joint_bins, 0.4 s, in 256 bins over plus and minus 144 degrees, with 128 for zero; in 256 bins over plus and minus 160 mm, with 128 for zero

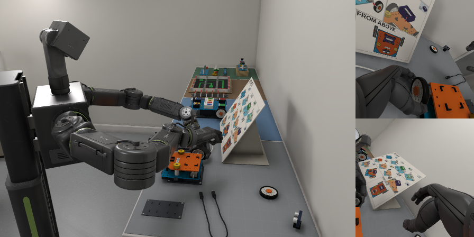R joints 110 70 -120 132 11 -49 91, 540 -218 146, 57 9 -82, 81 13 57, 44, tips 13 11 104, 20 68 106, 5 68 105, -8 34 55, -18 33 50. L joints 75 20 -88 69 125 -46 37, 544 -83 45, -59 -71 -38, -79 41 47, 57, tips 12 -6 105, 20 -76 106, 5 -75 105, -9 -36 47, -18 -35 42. Torso joints 612. Base. Camera 87 -1062 645, 33 87 -38, 93 -36 -1

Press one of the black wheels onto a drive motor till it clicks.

128 128 128 128 128 128 128 141 128 128 128 128 128 128 128 128 128 128 128 128 128 128 128 128 128 128 128 128 128 128 132 128 128 128 128 128 128 128 128 128 128 128 128 128 128 128 128 128 128 128
